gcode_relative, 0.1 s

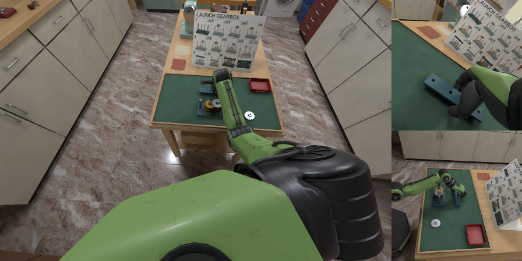R 635 -287 31, 0 0 -100, 93 -36 0, 46, tips 14 17 124, 23 78 125, 6 78 125, -10 40 62. Base. Camera 110 -18 639, 43 -13 -89, -29 -96 0

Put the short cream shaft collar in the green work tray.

G91 G1 X0.0 Y0.0 Z6.0 A0.0 B0.0 C0.0 S46.7
M100 (ring) 0.0 -0.2 1.2
